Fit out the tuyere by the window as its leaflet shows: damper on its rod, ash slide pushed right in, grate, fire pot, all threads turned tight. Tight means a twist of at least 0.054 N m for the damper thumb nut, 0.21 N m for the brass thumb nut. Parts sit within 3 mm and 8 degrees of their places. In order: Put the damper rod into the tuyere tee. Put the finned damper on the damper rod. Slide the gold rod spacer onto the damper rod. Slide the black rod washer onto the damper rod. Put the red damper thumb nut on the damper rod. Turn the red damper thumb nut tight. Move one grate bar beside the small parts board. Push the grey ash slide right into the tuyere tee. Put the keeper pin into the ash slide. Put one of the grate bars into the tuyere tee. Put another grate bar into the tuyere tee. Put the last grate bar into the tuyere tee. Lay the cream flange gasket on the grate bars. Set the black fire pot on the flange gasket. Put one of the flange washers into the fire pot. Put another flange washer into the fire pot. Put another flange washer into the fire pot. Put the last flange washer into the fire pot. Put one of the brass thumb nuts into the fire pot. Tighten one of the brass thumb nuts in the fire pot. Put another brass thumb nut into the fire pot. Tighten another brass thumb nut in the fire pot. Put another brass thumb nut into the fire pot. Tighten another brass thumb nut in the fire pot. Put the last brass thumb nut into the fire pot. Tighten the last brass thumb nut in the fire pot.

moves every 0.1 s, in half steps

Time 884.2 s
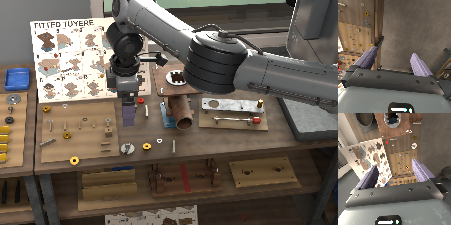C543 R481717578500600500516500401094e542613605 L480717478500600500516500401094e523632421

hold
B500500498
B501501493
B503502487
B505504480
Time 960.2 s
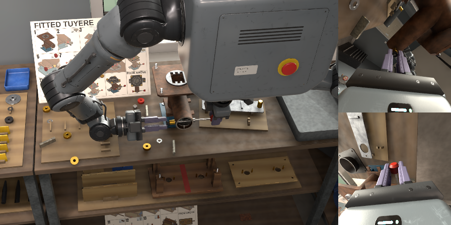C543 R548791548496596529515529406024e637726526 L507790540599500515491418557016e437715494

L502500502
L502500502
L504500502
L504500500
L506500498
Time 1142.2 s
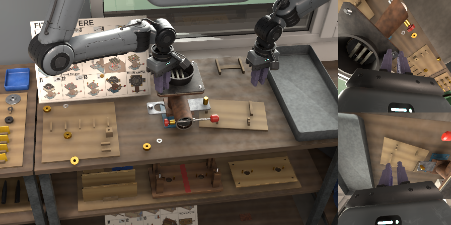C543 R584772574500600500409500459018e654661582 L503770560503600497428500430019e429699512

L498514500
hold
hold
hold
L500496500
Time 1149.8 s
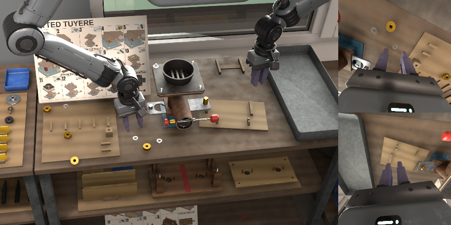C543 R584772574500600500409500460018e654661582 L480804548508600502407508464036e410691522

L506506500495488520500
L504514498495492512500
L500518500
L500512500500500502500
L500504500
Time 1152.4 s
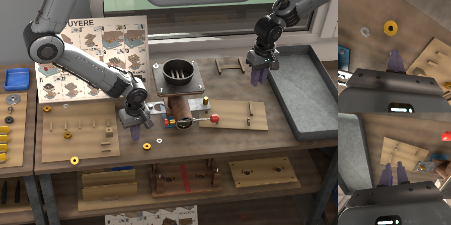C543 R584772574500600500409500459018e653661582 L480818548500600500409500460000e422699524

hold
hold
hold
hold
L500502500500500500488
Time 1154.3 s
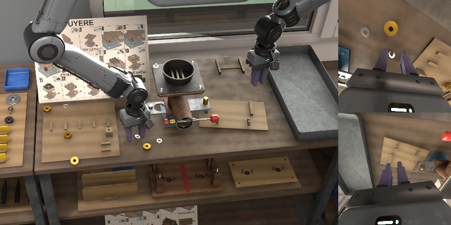C543 R584772574500600500409500460018e653661582 L481818548500600500409500460036e422699524

L500498500
L498486500
L500474500
L500464498
L500462498
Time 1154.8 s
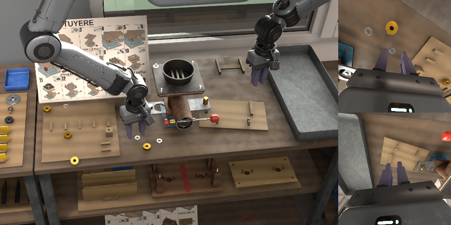C543 R584772574500600500409500459018e654661582 L481813548500600500409500460036e419697523

L500468500
L500480502
L500490500
hold
hold
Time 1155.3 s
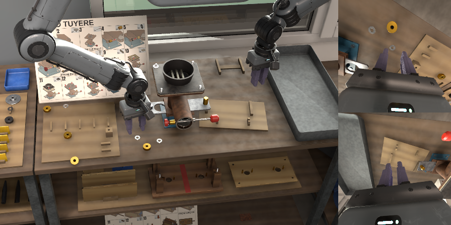C543 R584772574500600500409500460018e654661582 L481808548500600500409500460036e416695521

hold
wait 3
L500500500500504500500
L502498502500510500500
L502494502500520500500
L502490502500528500500
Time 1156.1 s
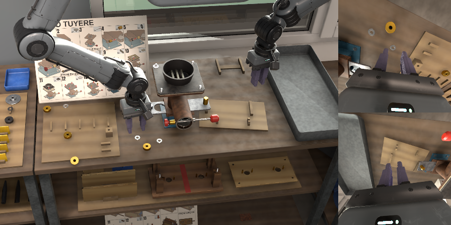C543 R584772574500600500409500459018e654661582 L481807549500600500405500470036e416695523

L504490500500530500500
L504490502500532500500e490498525
L504492502500534500500
L504494502500534500500
L504500498500530500500
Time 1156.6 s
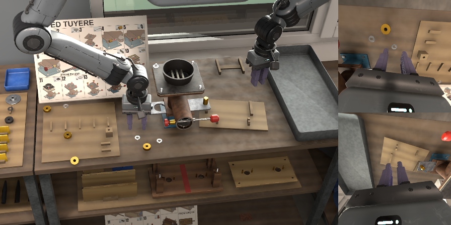C543 R584772574500600500409500459018e653661582 L482805549500600500400500501036e413695529

L504506500500524500500
L502514502500514500500
L502518500
L500512500500502500500
hold
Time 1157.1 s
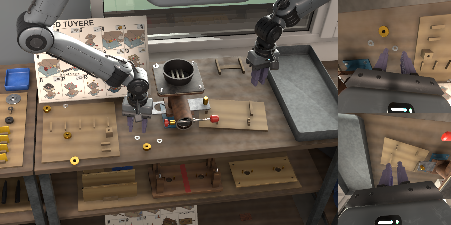C543 R584772574500600500409500460018e653661582 L483808549500600500401500511036e415696531

hold
hold
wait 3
L500510498500500500492
L500522498
L500532500498498500500
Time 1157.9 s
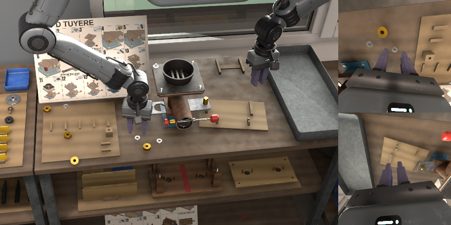C543 R584772574500600500409500460018e653661582 L482811549500600500401500511036e416697531

L500538502
L500530500
L500520498
L498514498
L500512500
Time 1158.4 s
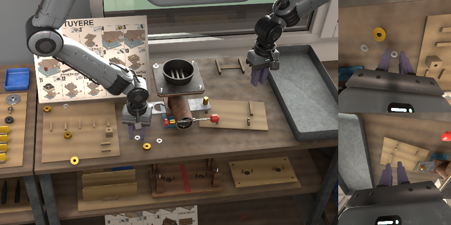C543 R584772574500600500409500459018e653661582 L482818549500600499400500510028e420699532

hold
Le499500508
hold
L500502500
L500502500500500500472
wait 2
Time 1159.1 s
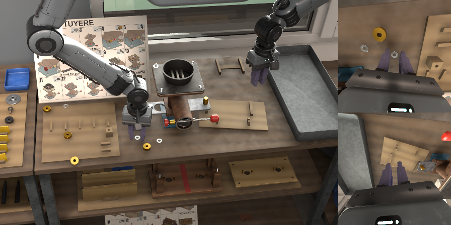C543 R584772574500600500409500459018e653661582 L482818549500600500400500510028e421699533

hold
hold
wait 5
L500506500500500500536
hold
hold
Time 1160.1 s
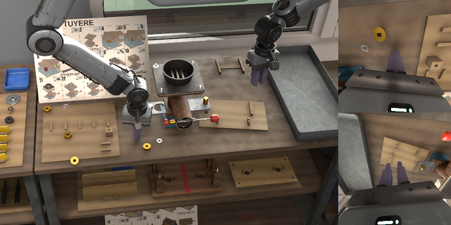C543 R584772574500600500409500459018e653661582 L482818549500600500400500510000e420699533

hold
hold
hold
hold
hold
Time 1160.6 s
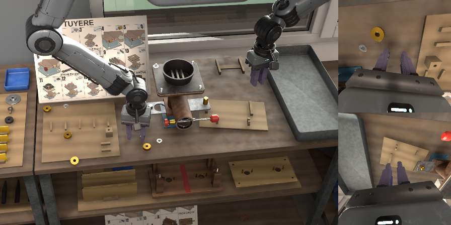C543 R584772574500600500409500459018e653661582 L482818549500600500400500510035e420699533

L508496501
L506484500
L500470500
L498460500
L500462500500502500500
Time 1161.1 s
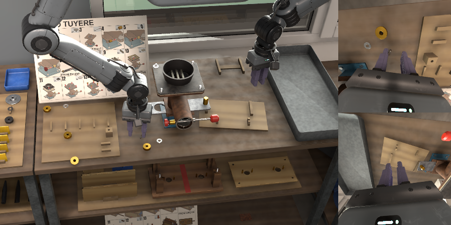C543 R584772574500600500409500459018e654661582 L483812549500600500400500510036e417697532

L500470500
L500482500
hold
hold
L500500500
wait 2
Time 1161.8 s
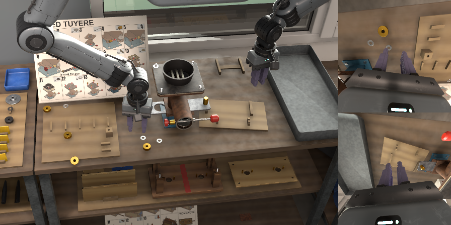C543 R584772574500600500409500460018e653661582 L483808549500600500401500511036e415696531

hold
hold
L504498500500494500500
L508494501500488500500
L514488499500482500500
L516486499500474500500
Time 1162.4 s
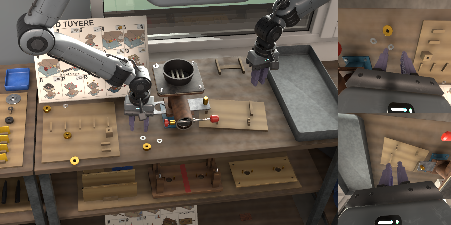C543 R584772574500600500409500460018e653661582 L485806549500600500400500500036e415696529

L518490501500472500500
L518498501500476500500
L510510501500486500500e512508501
L502518500
L500512502502498500500
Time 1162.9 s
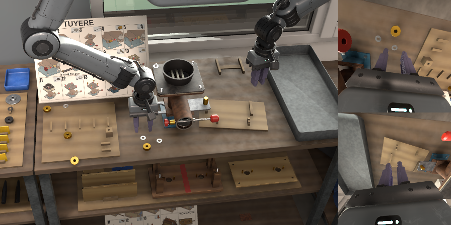C543 R584772574500600500409500460018e654661582 L487807549500600500401500485036e419698527

L502504498
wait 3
L500500500
hold
hold
L500510500500500500492
L500522500
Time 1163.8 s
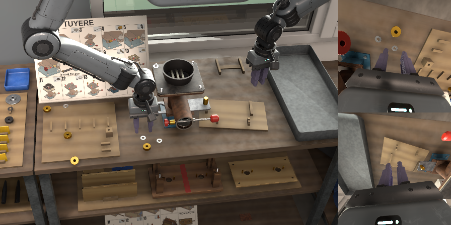C543 R584772574500600500409500460018e654661582 L488809549500600500401500484036e419698527

L500532500
L498538500
L500532500
L500520500
L498514500
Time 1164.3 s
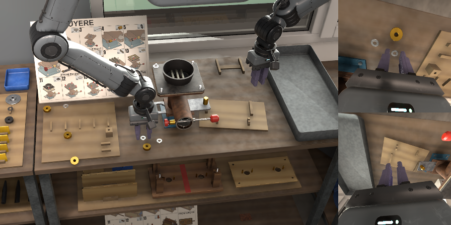C543 R584772574500600500409500460018e654661582 L487817549500600500401500484028e424701528

L500512500
hold
L500502500
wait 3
L500504500500502500488
hold
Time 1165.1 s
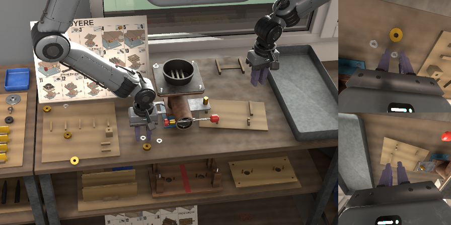C543 R584772574500600500409500459018e653661582 L487818549500600500401500485028e425701529

L500504500500500500500
hold
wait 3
L500504500500500500495
hold
hold
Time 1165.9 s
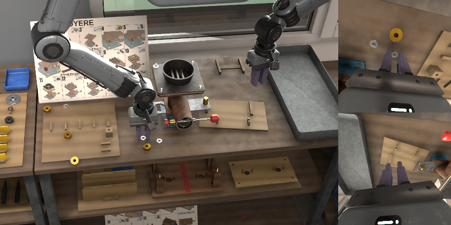C543 R584772574500600500409500459018e654661582 L488818549500600500401500485019e425701529

L500488500500500500504
L500472498
L503460490
L511452483e478488495
L520444471e478488495
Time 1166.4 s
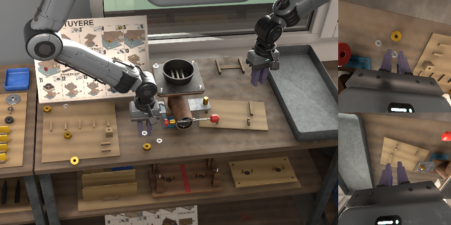C543 R584772574500600500409500459018e654661582 L489808546500600500401500485019e420699527

L524436466e481488491
L531428456e482488493
L535420456e486492505
L533412480e487496515
L530410506e491498517
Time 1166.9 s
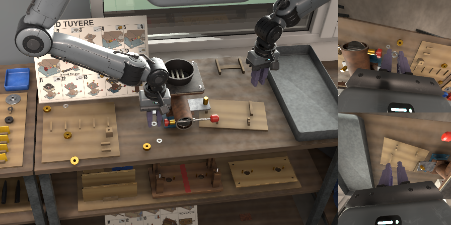C543 R584772574500600500409500459018e654661582 L498786538500600500401500485019e415696527

L522414535e498498504
L516420557e505500484
L513428573e518506465
L509438577e531510462
L505452572500500502500
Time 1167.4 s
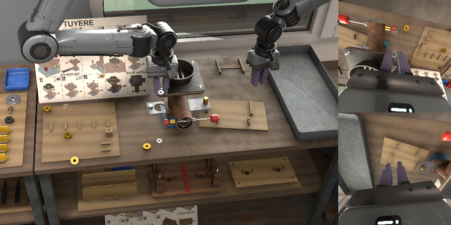C543 R584772574500600500409500460018e654661582 L502766555500600499401500485019e418696521

L504466562
L504492538
L501512516
L498514504
hold
